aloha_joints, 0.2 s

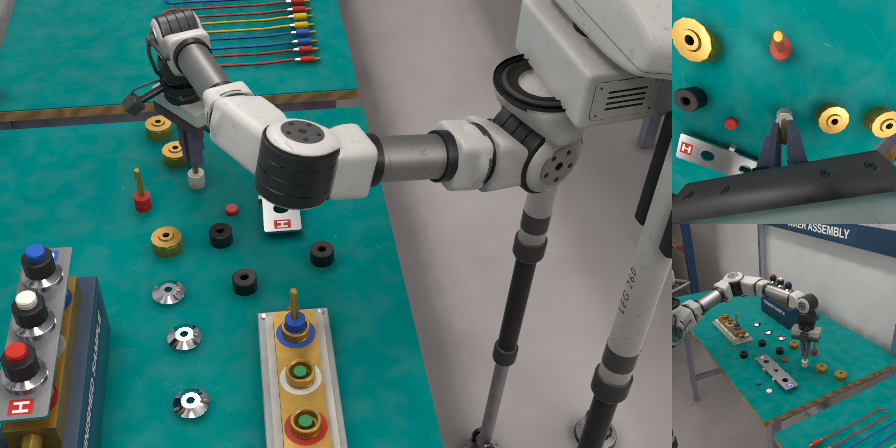R joints -17 104 91 96 77 88 69, 687 -280 60, 0 0 -100, 53 -85 0, 9. Torso joints 576. Base. Camera 747 893 959, -18 -72 -67, -97 25 0
[-0.290, 1.811, 1.590, 1.680, 1.338, 1.529, 1.199, 0.08, 0.576, 0.000, 0.000, 0.000]

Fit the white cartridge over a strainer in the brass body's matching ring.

[-0.297, 1.818, 1.582, 1.684, 1.330, 1.535, 1.200, 0.00, 0.576, 0.000, 0.000, 0.000]
